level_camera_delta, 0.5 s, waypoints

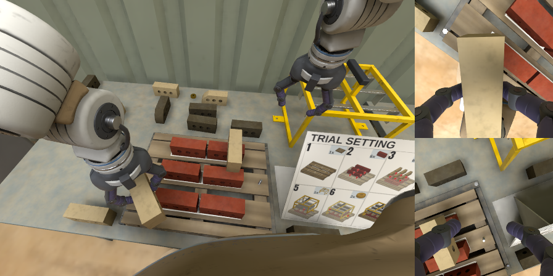R 223 307 328, 11 97 20, 86 0 -51, 53, tips 0 -35 145, 0 34 146. L -140 376 135, -1 100 0, 84 1 55, 33, tips 0 24 145, 0 -26 146. Base. Camera 612, 0 80 60, 100 0 0

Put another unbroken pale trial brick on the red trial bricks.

R500500499500500500501t500499500i500500500 L500499499500500500485t500470486i500545476 B506522356
